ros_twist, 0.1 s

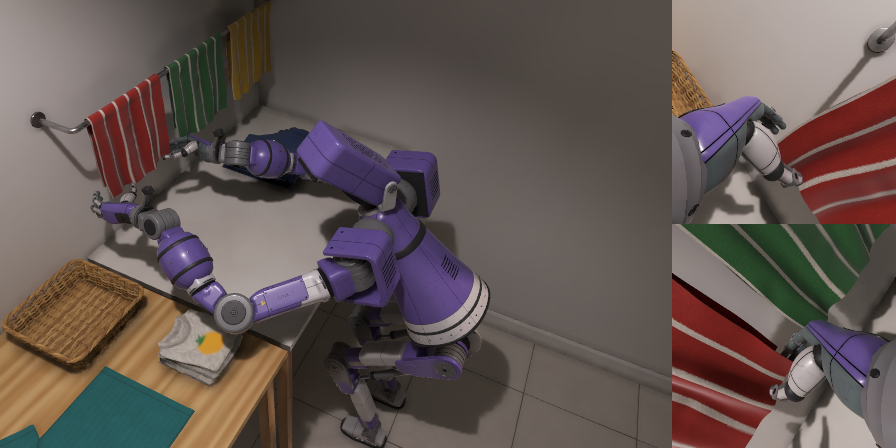R 764 58 1067, 70 70 -14, 68 -71 -15, 45, tips 15 17 124, 21 77 125, 4 77 125, -12 78 122. L 767 272 1072, 68 -71 -14, -70 -70 15, 75, tips 15 -2 124, 21 -91 125, 4 -91 125, -12 -92 122. Base. Camera -186 1049 2032, 27 -67 -69, -91 -42 5

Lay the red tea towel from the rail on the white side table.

right_twist: {linear: {x: 0.000, y: 0.000, z: 0.000}, angular: {x: 0.00, y: 0.00, z: 0.00}}
right_gripper: {position: 0.045}
right_thumb: {thumb_x: 0.000, thumb_y: 0.000, thumb_z: 0.000}
right_index: {index_x: 0.000, index_y: 0.000, index_z: 0.000}
right_middle: {middle_x: 0.000, middle_y: 0.000, middle_z: 0.000}
right_ring: {ring_x: 0.000, ring_y: 0.000, ring_z: 0.000}
left_twist: {linear: {x: 0.006, y: -0.007, z: 0.000}, angular: {x: 0.00, y: 0.00, z: 0.00}}
left_gripper: {position: 0.071}
left_thumb: {thumb_x: 0.000, thumb_y: -0.031, thumb_z: 0.000}
left_index: {index_x: 0.000, index_y: 0.022, index_z: 0.000}
left_middle: {middle_x: -0.001, middle_y: 0.022, middle_z: 0.000}
left_ring: {ring_x: 0.000, ring_y: 0.022, ring_z: 0.000}
cmd_vel: {linear: {x: 0.000, y: 0.000}, angular: {z: 0.00}}
